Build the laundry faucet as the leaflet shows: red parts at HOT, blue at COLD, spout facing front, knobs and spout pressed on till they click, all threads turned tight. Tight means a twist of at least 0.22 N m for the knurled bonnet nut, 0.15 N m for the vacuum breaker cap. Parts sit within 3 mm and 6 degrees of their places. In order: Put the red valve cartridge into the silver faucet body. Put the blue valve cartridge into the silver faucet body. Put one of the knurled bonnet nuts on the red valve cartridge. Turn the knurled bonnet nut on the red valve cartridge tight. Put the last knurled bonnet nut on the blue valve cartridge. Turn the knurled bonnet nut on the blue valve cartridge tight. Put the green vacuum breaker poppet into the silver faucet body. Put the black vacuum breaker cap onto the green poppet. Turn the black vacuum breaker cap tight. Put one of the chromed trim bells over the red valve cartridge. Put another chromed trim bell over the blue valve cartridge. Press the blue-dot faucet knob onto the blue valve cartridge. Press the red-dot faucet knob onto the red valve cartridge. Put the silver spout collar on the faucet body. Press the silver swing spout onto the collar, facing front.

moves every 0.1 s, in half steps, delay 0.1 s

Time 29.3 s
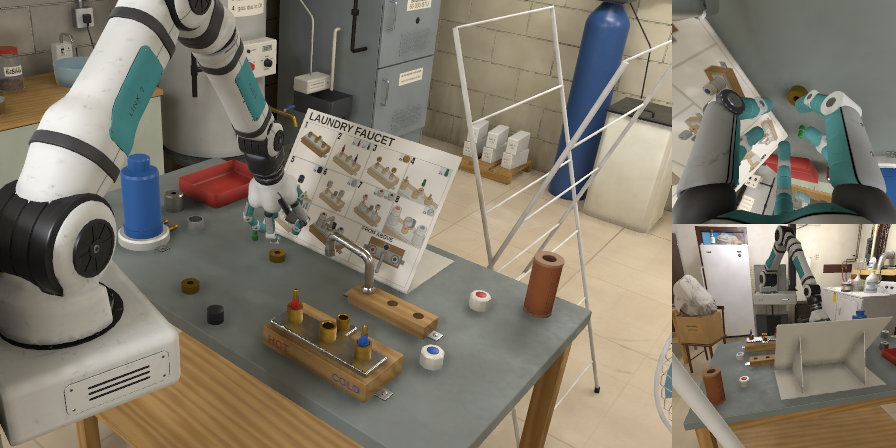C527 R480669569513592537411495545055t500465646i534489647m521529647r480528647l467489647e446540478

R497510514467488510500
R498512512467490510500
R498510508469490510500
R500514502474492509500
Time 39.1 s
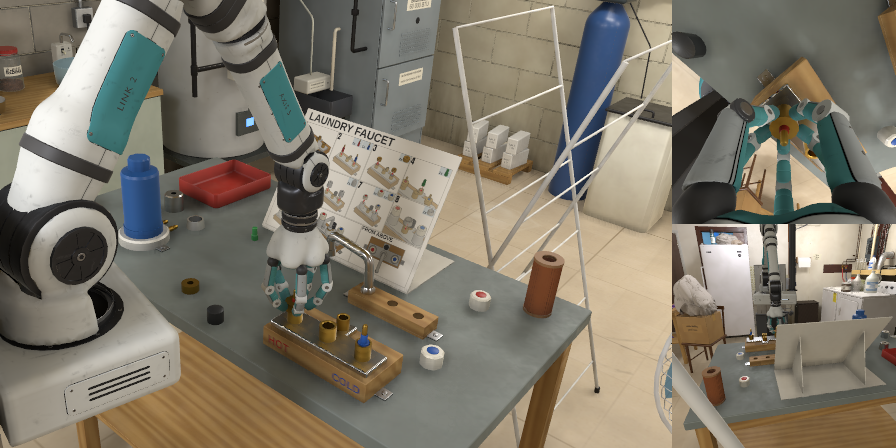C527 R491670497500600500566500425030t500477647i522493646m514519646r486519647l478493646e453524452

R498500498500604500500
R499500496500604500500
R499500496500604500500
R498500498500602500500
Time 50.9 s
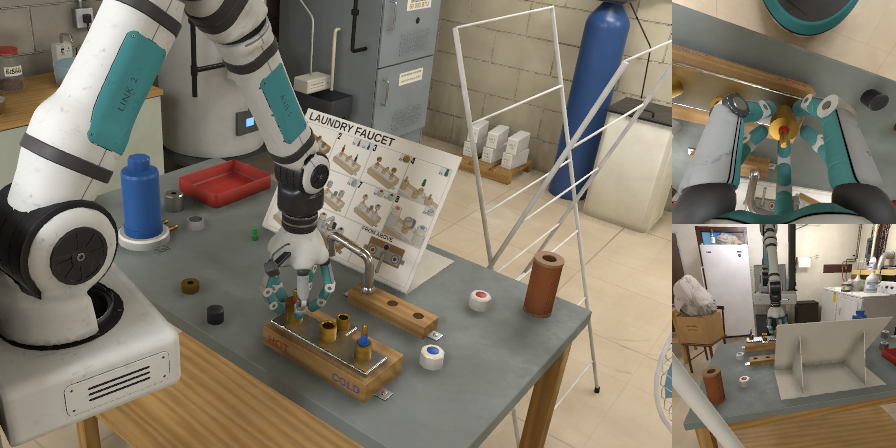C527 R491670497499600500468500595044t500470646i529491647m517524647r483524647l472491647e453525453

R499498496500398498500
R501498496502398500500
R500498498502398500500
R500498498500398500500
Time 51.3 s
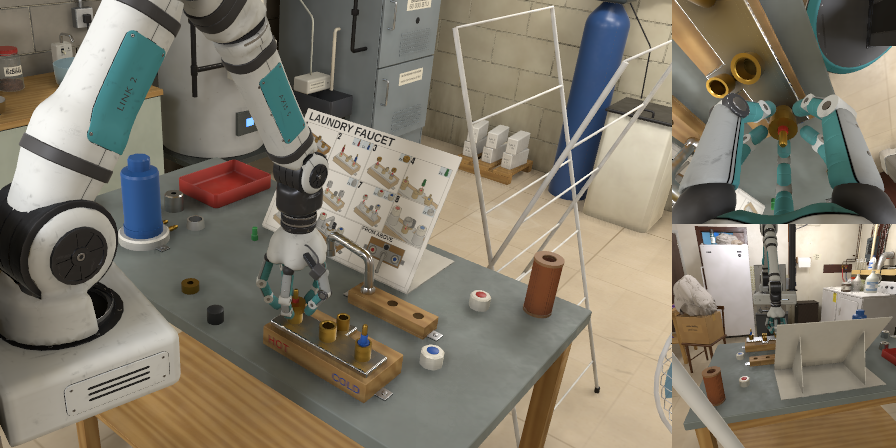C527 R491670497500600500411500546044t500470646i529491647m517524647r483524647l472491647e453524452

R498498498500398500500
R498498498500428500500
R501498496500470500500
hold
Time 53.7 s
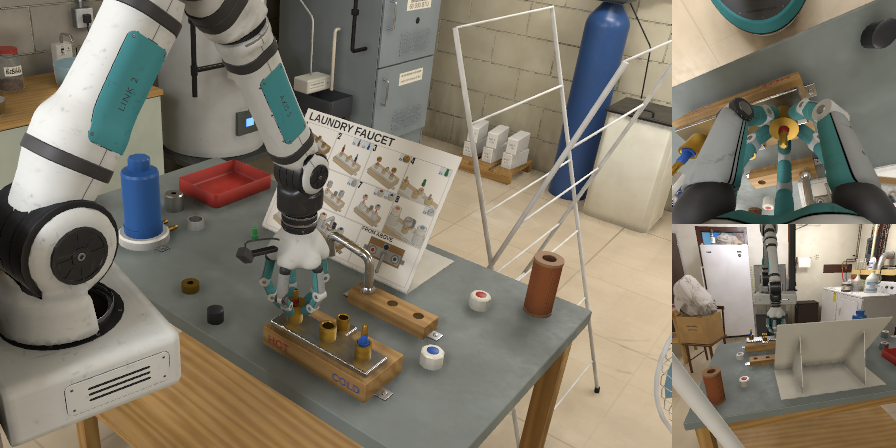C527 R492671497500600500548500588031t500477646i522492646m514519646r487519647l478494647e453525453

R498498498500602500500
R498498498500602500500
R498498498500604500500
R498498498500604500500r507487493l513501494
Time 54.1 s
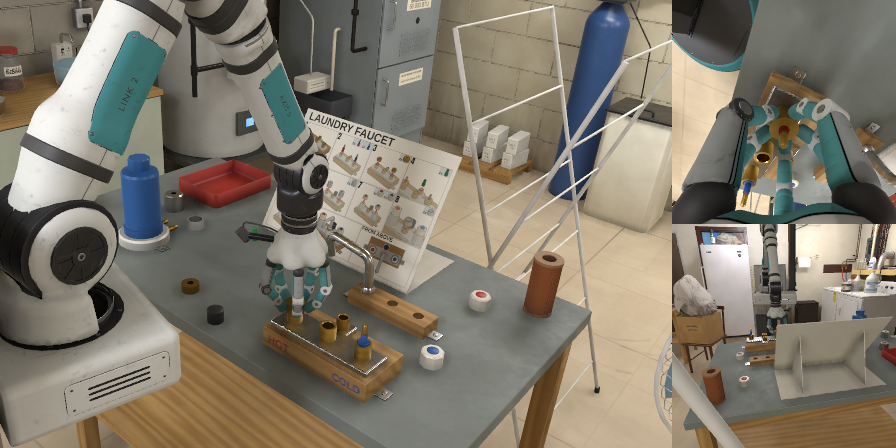C527 R492671497500600500596500529031t500477646i522492646m514519646r487519647l478494647e453525453

R498498498502602500500
R498498498502602500500
R498498498500602500500
R498498498500602500500
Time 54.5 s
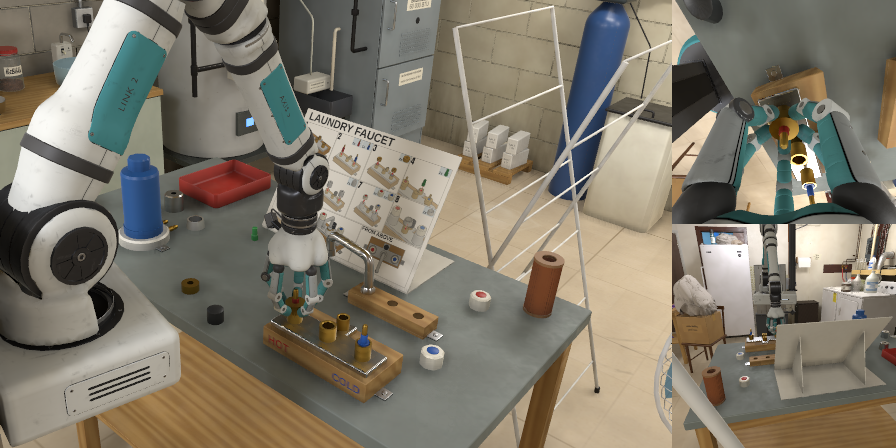C527 R491671497500600500593500462031t500477646i522492646m514519646r487519647l478494647e453525453

R498498498500602500500
R498498498500604500500
R498498498500604500500
R498498498500602500500
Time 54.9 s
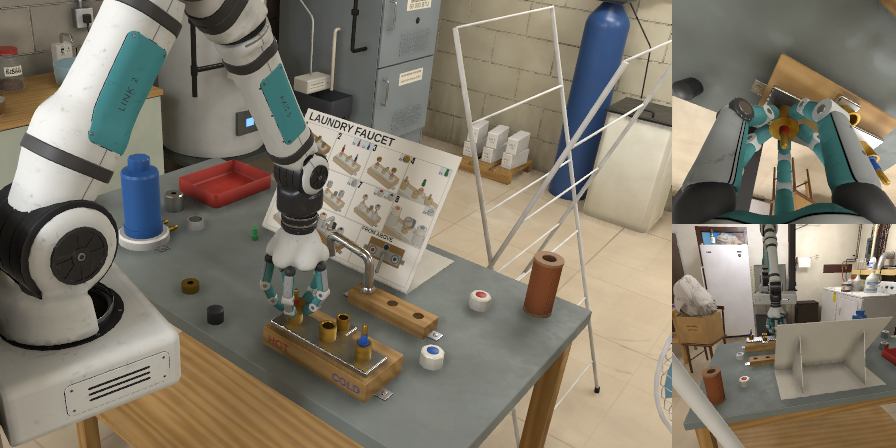C527 R491671497500600500531500405031t500477646i522492646m514519646r487519647l478494647e453525453

R498498498500602500500
R498498498500602500500i490506495l513502494
R500498498500572500500
R500498498500530500500
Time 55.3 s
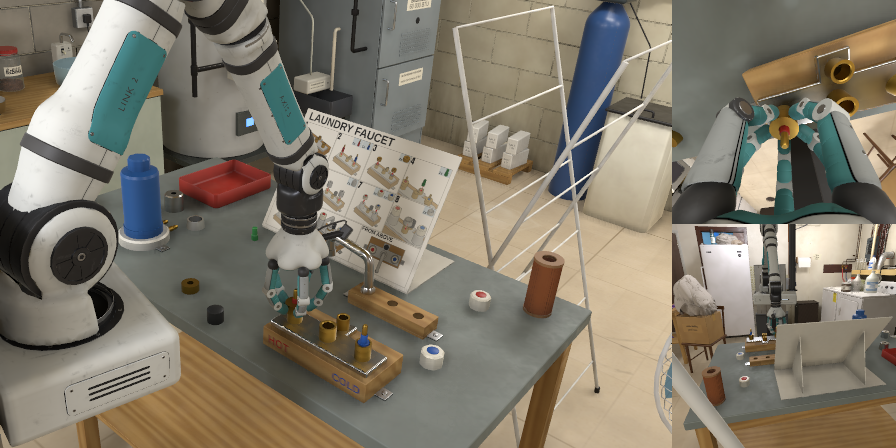C527 R491671497500600500465500406031t500476646i523492646m514519646r487519647l478494647e453525453

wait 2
Rt500505498i493503497m495493497r505492496l509502497
Rt500501499i498501499m499498499r501498499l502500499
Rt500499500i501500500m500501500r500501500l499500500
R498498498502496500500m500501500
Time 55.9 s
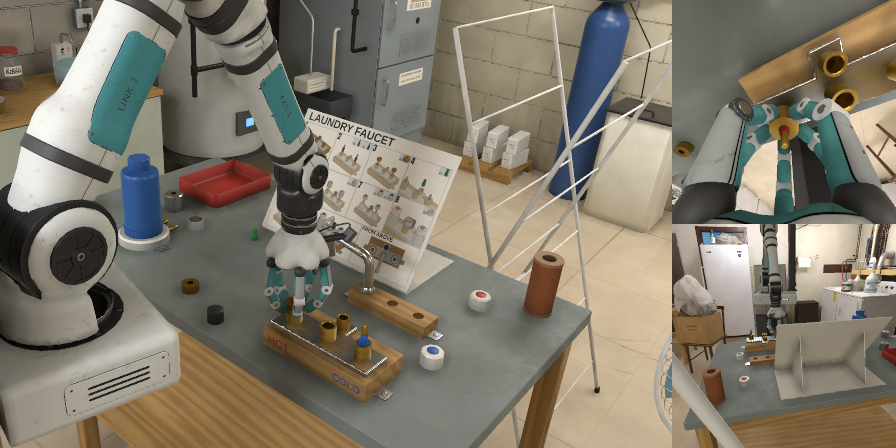C527 R491671497500600500453500412032t500476646i523492646m515519647r486519647l477493647e453525453

R498498498502482500500t500499500i501500500m500501500r500500499
R501498496500466500500t500499500i501500500m501501500r499500500l499499500
R501498496500438500500t500496500i503499500m502503500r498503500l496499500
R498498498500410500500t500496500r497504500l496498500
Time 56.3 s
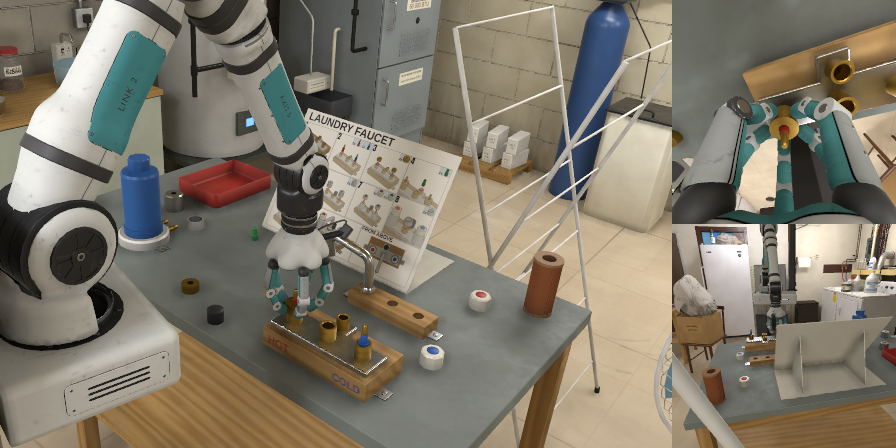C527 R491671497500600500471500404035t500474647i525492647m515521647r485520647l476493647e453525453

R498498498500400500500t500497500
R500498498500398500500
R501498496502398500500
R501498496502398500500
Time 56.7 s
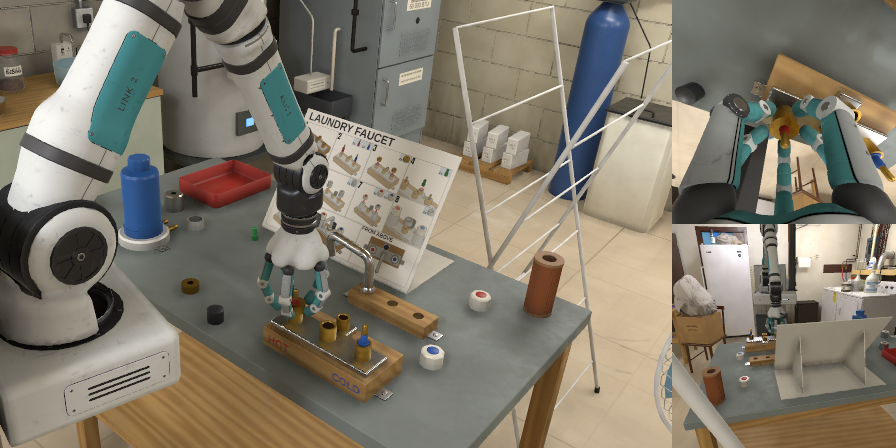C527 R491671498500600500535500406042t500471647i527491647m517523647r483524647l472491647e453525453

R500498498500398500500l500500499
R500498498500396500500
R498500498500396500500
R499498496500398500500
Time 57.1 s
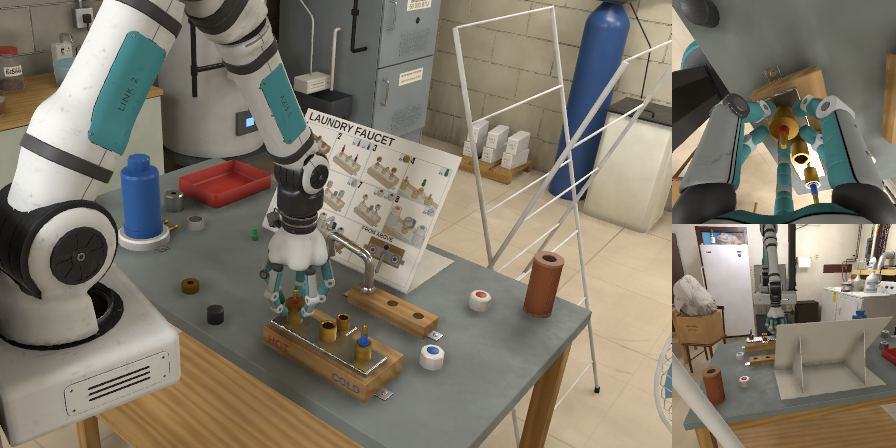C527 R491671497500600500594500467043t500471647i528491647m517523647r483524647l472491646e453525453

R498498498500398500500
R500498498502398500500
R500498498502398500500
R501498496500398500500
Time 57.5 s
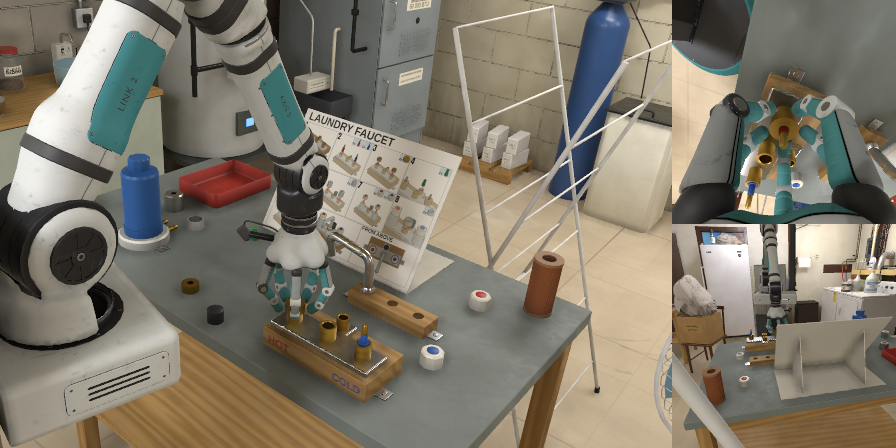C527 R491671497500600500591500542043t500471647i528491647m517523647r483524647l472491646e453525453

R499498496500398500500
R498498498500398500500
R500498498500398500500
R500500498500396500500
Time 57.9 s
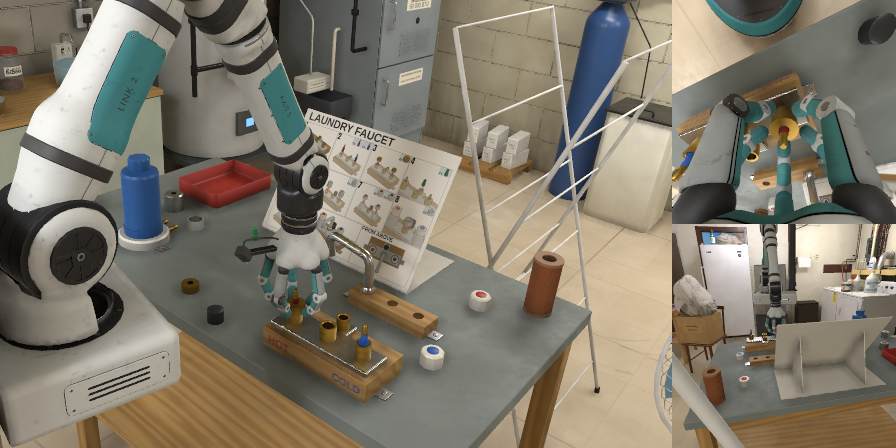C527 R491671497500600500535500594043t500471647i528491647m517523647r483524647l472491646e453525453

R500500498500396500500
R498498498502398500500
R499498496502398500500
R501498496500398498500
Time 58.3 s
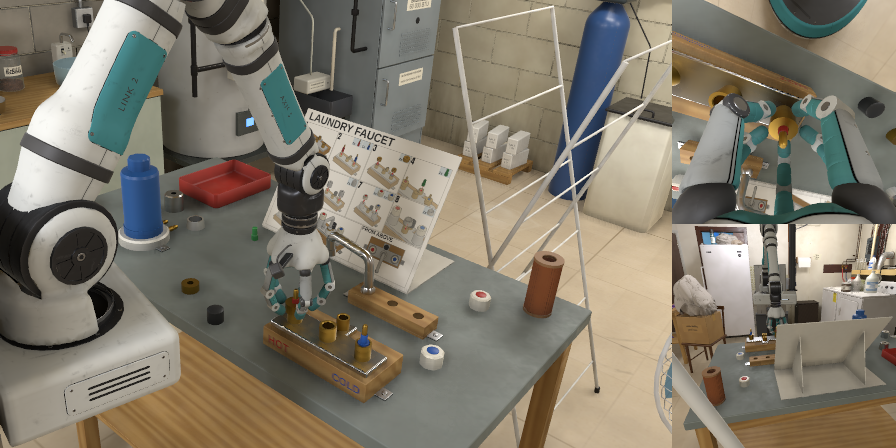C527 R491671497499600500459499591043t500471647i528491647m517523647r483524647l472491646e454525453

R500498498500398498500
R498498498500398500500
R498498498500398500500
R500498498500398500500
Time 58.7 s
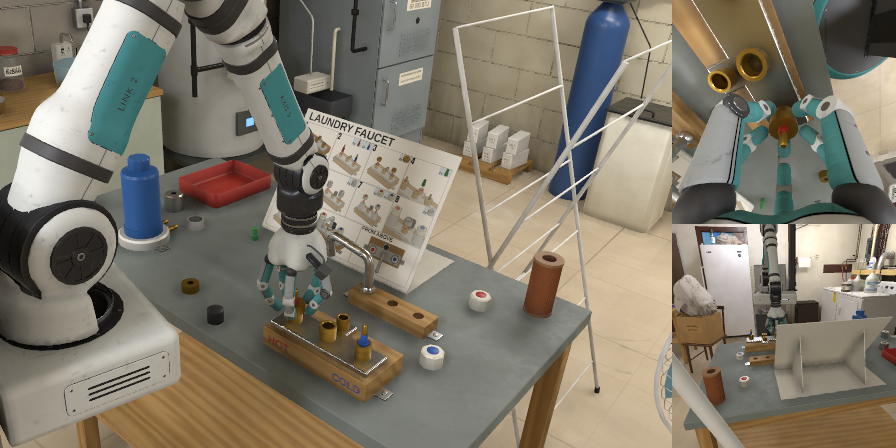C527 R491671497500600500407500537043t500471647i528491647m517523647r483524647l472491646e453525453

R500498498502398500500
R499498496502428500500
R499498496500470500500
hold
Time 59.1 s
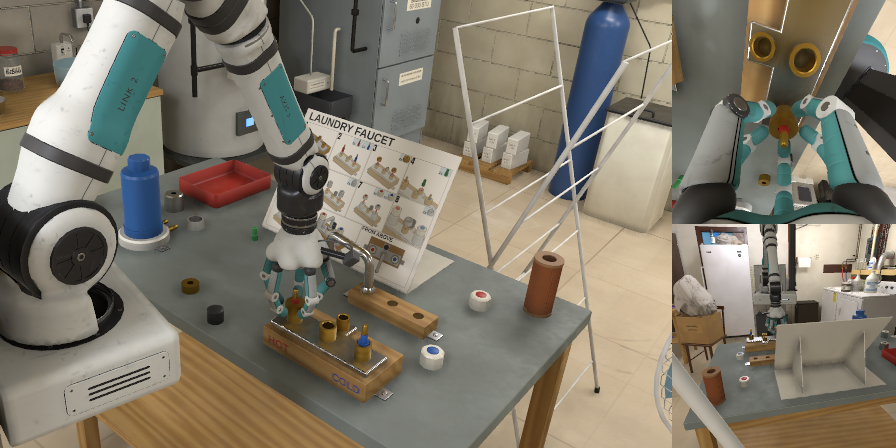C527 R491671497500600500402500479043t500471647i528491647m517523647r483524647l472491646e453525453

hold
Rt500501500i499500500m499499500r501499500
R500498498500502500500t500504500i496501500m497496500r503496500l503501500
Rt500505500i495501500m497495500r503495500l504501500
R500498498500506500500t500505500i495502500m497495500r503495500l504501500
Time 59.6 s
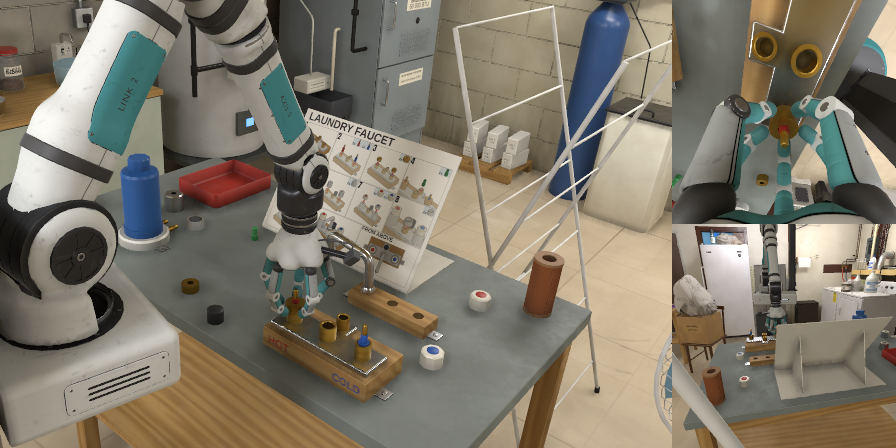C527 R491671497500600500403500477040t500472647i527491647m516522647r483523647l473491646e454525453

R499498496500518500500t500505500i495502500m497495500r503495500l504501500
R499498496500534500500t500500499i499500500m499499500r502497500l504501501
R498500498500560500500t500502499i498501499m498498499r502498499l501500500
R500500498500582500500t500505498i494502497m495495497r504494497l505501498
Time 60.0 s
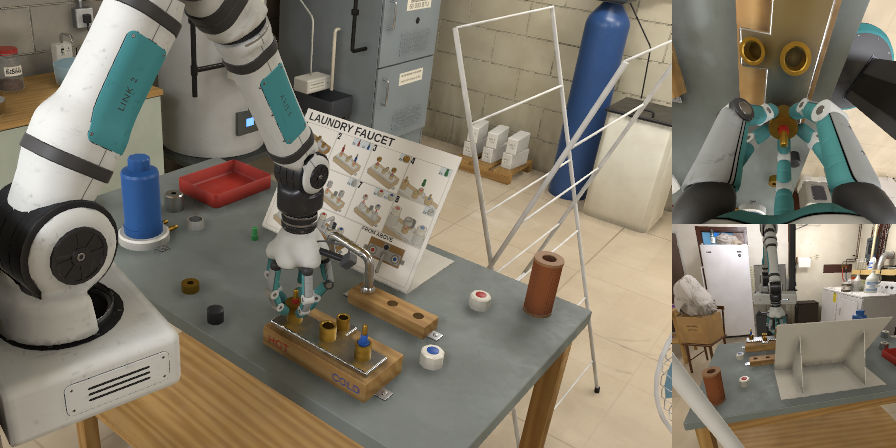C527 R491671497500600500400500496033t500475647i523492647m515519648r486520648l476493647e453525453

R500500498500590500500t500509497i489504495m492491495r506490495l510502495
R500500498500592500500t500510496i487505494m490489493r508488493l513503494
R500498498500594500500l512503494
R500498498500594500500
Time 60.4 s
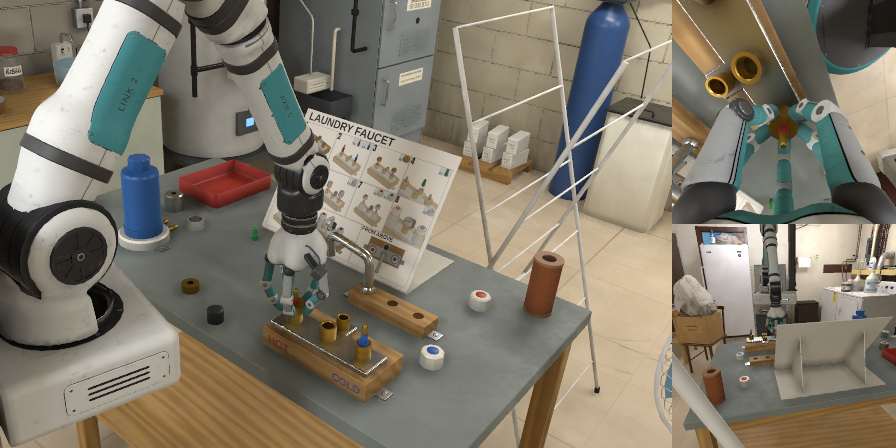C527 R491671497499600500415500553031t500476647i522493647m514518647r487519647l477493647e454525453

R501500496500592500500
R501498496500592500500r507488493l512502494
R501498496500594500500
R499500496500594500500
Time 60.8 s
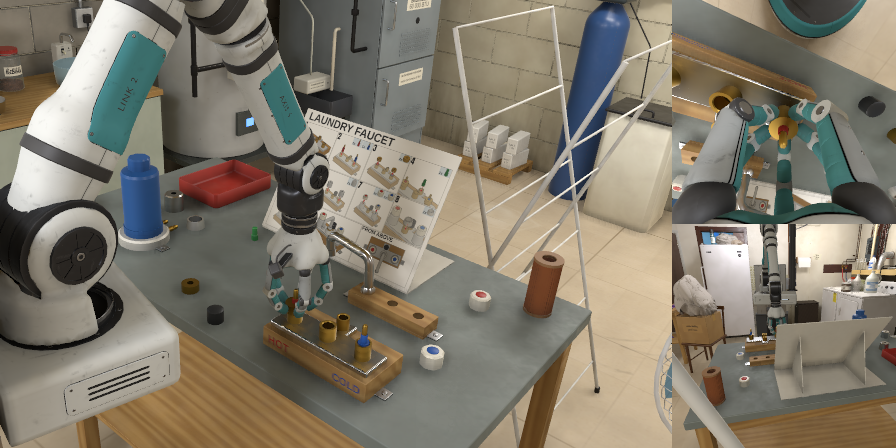C527 R491671498500600500469500595030t500476647i522493647m514518647r487519647l477493646e454525453

R499498496500592500500
R499498496500586500500
R499500496500554500500
R499498496500520500500
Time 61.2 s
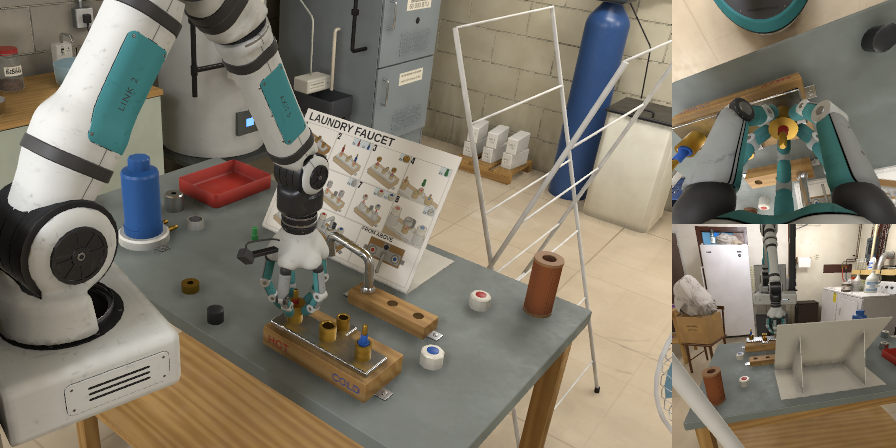C527 R491671498500600500541500591030t500476647i522493647m514518647r486519647l477493646e453525453

hold
hold
R499498496500504500500t500511495i486504493m489488492r509486492l514502493
R499498496500512500500t500514493i482506490m487484489r511482489l518504490
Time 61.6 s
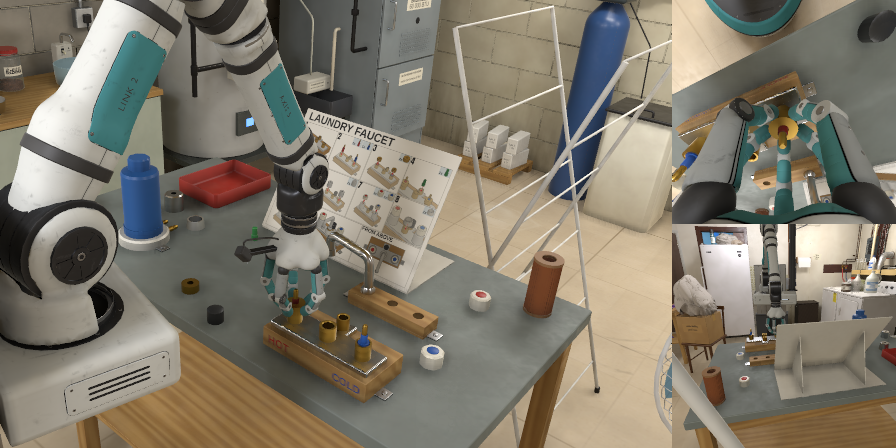C527 R491671498500600500545500589030t500476647i522493647m514518647r486519647l477493646e453525453

R499498496500530500500l519504490
R499498496500546500500t500514493i482506490m486484488r512482488
R499498496500554500500
R499498496500554500500
